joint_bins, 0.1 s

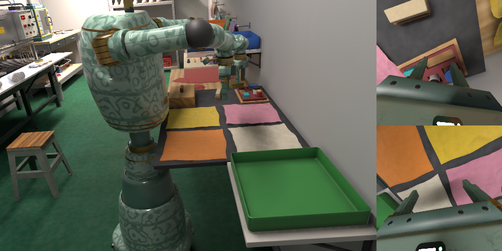R joints 102 7 -107 93 -108 88 -122, 411 19 170, 0 0 -100, 0 100 0, 110. L joints 86 67 -103 81 114 -83 11, 459 480 87, 0 0 -100, 47 89 0, 55. Torso joints 435. Base. Camera 503 -1197 583, -19 89 -42, 98 18 -7

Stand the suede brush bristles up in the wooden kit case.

128 128 128 128 128 128 128 255 127 133 129 138 124 129 118 128 128 128 128 128
